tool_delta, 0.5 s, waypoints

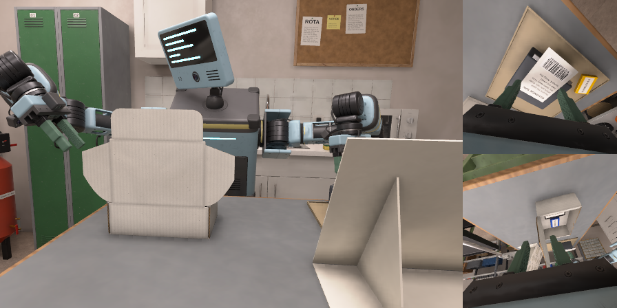R -361 88 671, 65 76 -5, 7 1 100, 41. L 347 188 823, 6 98 -20, 95 0 32, 73. Base. Camera 300, 0 15 99, 100 -2 0

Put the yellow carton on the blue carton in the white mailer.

R500500500 L482648505497500485497 B500500500
